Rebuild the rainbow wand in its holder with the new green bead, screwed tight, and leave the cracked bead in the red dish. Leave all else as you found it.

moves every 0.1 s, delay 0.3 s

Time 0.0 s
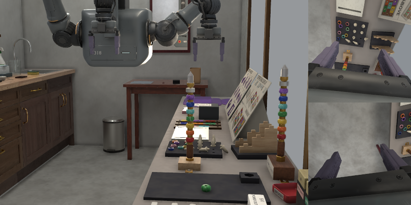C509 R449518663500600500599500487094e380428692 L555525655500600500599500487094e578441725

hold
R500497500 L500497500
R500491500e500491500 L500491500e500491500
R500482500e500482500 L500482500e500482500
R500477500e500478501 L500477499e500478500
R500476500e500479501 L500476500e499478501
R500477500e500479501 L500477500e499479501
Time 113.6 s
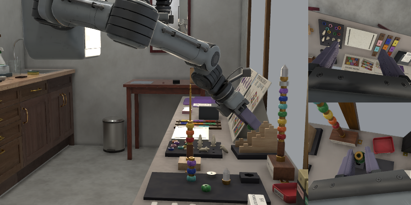C509 R577569541569571515524498403027e491495467 L510508696500600500507500600094e438425716

R520525476500507500500
R520525478500506500500
R518525481500506499500
R515526486500505499500
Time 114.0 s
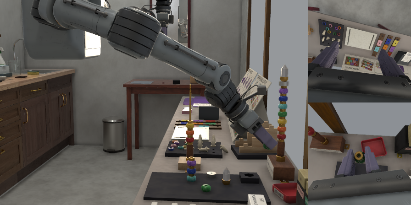C509 R587581530570571508512498401027e492500470 L510509696500600500507500600094e438425716

R513526490500503500500
R511524494501502500500
R507519497501501499500
R504513499501500498500
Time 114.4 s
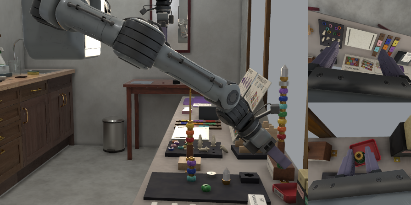C509 R595592523571571502505498400027e494506475 L510509696500600500507500600094e438425716

R502507499
hold
hold
hold
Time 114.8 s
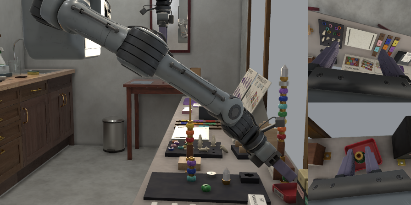C509 R597600521572570502503500400027e495511479 L510509696500600500507500600094e438425716

R504504500
R508509499
R509516500
R508521499
R505518500
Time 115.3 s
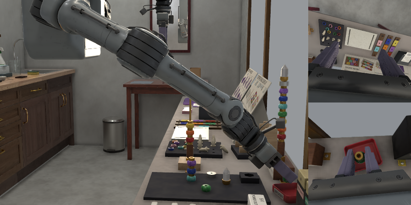C509 R598601521572570502503500400027e496512480 L510509696500600500507500600094e438425716

R502512500500500500510
R500506499
hold
hold
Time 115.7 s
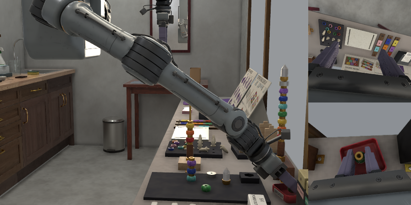C509 R602608521572570502504500400027e498516487 L510509696500600500507500600094e438425716

hold
hold
R500496501500500500493e502495499
R500492501
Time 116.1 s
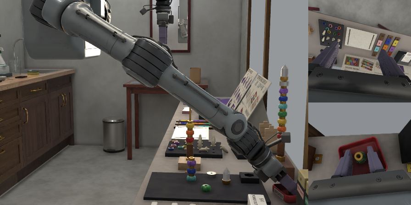C509 R602610521572570502504500400037e498517487 L510509696500600500507500600094e438425716

R501490501
R500491502
R500494501
hold
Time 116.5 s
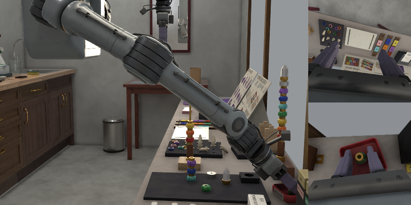C509 R602608521572570502504500400037e498515487 L510508696500600500507500600094e438425716

hold
R500500500500500500470
hold
hold
